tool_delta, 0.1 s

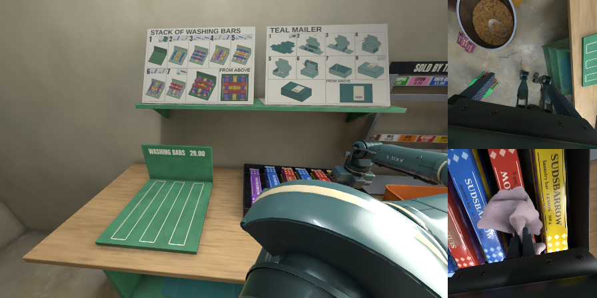R 462 418 455, 2 99 12, 99 0 -13, 4. L -453 146 -53, 0 100 0, 57 0 82, 110. Base. Head -55 26. Camera 507, 0 44 90, 100 0 0

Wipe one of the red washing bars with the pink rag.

R539504507499503500496 L500501500500500500500
